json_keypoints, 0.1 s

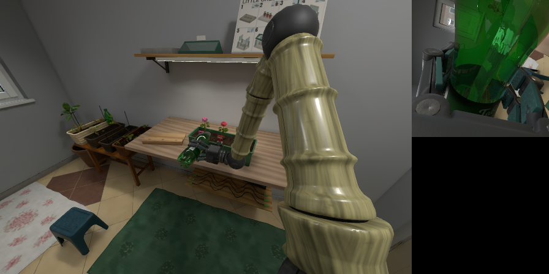R 685 -259 144, 77 64 0, 3 -4 -100, 69. Base. Head -28 31. Camera 131 -43 578, 76 -40 -52, -47 -88 0
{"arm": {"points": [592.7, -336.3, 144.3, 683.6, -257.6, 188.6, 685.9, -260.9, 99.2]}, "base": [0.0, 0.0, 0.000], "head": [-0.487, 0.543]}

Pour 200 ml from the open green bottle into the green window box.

{"arm": {"points": [592.7, -337.1, 156.3, 684.5, -260.1, 199.0, 683.6, -258.5, 114.4]}, "head": [-0.485, 0.543]}
